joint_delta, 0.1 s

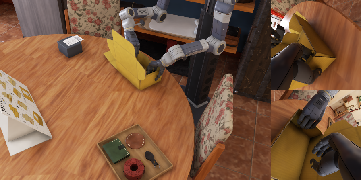R joints 7 21 -18 86 44 -79 -79, 493 -32 121, 29 9 -95, 3 99 10, 13, tips 15 36 121, 21 64 125, 4 64 124, -13 65 121, -28 69 109. L joints 18 6 -17 91 34 -82 -99, 435 131 42, 31 10 -95, 0 99 10, 4, tips 16 -38 122, 22 -57 124, 5 -56 123, -12 -56 121, -27 -59 109. Torso joints 659. Base. Camera 1182 1053 1038, -41 -61 -68, -84 54 2

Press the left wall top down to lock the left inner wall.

R452507516448599568539509t500494503i500501500m500502501r500502501l500501500 L502501501491502503492496t501476489i498516493m500505498r500500500l500499500 B500500500
